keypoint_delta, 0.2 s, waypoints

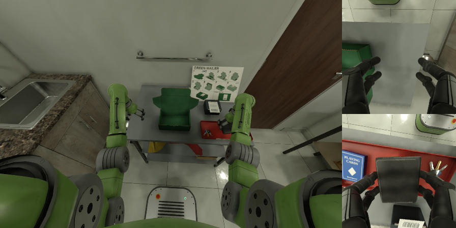R 397 693 429, 1 100 0, -99 1 -12, 83, tips 18 -51 147, 18 48 147, -18 48 147, -18 -51 147. L -238 617 454, 8 99 14, -100 7 5, 80, tips 19 48 147, 18 -48 147, -18 -48 146, -18 48 147. Base. Camera 1573, 0 79 61, 100 0 0

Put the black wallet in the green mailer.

R501500502485500496514500500t500514500i500476498m500477498r500527498 L500500501505500499496501499t500500500i500501500m500499500r500500500 B500500500
